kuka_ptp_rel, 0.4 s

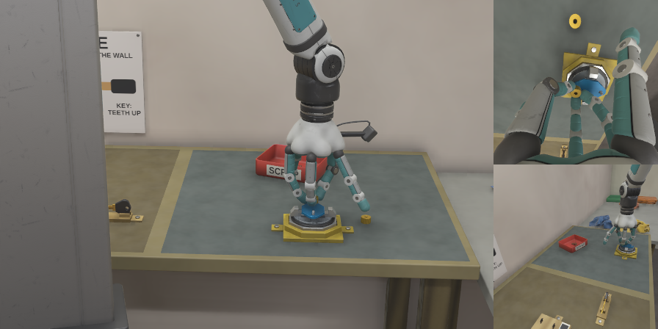R joints 71 51 97 0 33 170, 240 -518 59, 0 0 -100, -49 87 0, 14, tips 0 -15 147, 97 -31 142, 9 12 147, -9 12 147, -89 -29 145. Torso joints 823. Camera -1098 -96 647, 91 -20 -35, -21 -98 1

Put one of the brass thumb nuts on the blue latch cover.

PTP_REL {A1 -0.05, A2 -0.13, A3 0.27, A4 -0.27, A5 -0.54, A6 -15.87}
GRIP(17.0)
SET_thumb({thumb_x 0.0, thumb_y -6.1, thumb_z 2.1})
SET_index({index_x -1.3, index_y -0.4, index_z 0.9})
SET_middle({middle_x 3.4, middle_y 5.0, middle_z 0.7})
SET_ring({ring_x -3.3, ring_y 6.3, ring_z 2.3})
